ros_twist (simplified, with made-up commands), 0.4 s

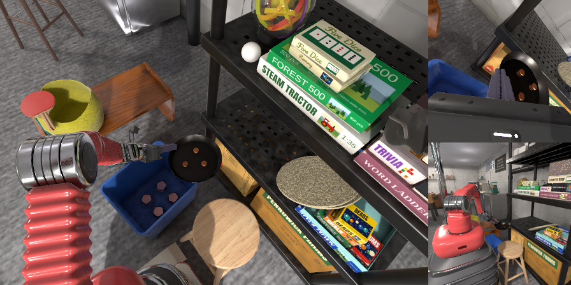R 512 503 600, 78 -2 -62, 34 -82 46, 2. Camera 289 22 1567, 34 35 -87, 78 -62 6

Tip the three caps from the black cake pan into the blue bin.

twist: {linear: {x: -0.120, y: 0.148, z: -0.153}, angular: {x: 0.25, y: 0.10, z: -0.26}}
gripper: {position: 0.000}
